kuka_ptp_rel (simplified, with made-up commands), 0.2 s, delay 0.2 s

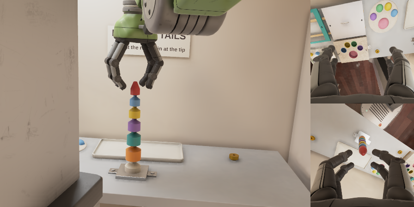R joints -30 -25 84 54 118 152 17, 413 0 997, -1 1 -100, -64 77 1, 47, tips 19 -31 146, 18 32 146, -18 30 146, -18 -30 146. L joints 25 -38 87 66 63 -152 128, 387 344 987, 0 0 -100, 0 -100 0, 126, tips 18 74 147, 18 -74 147, -18 -74 147, -18 74 147. Torso joints 778. Base. Camera -271 -229 1115, 94 24 -23, 26 -97 4

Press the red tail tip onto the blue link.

R: PTP_REL {A1 -1.84, A2 2.10, A3 5.26, A4 -5.93, A5 -3.68, A6 4.17, A7 -1.83}
R: GRIP(46.4)
L: PTP_REL {A1 0.02, A2 0.06, A3 -0.03, A4 -0.05, A5 0.00, A6 0.00, A7 -0.02}
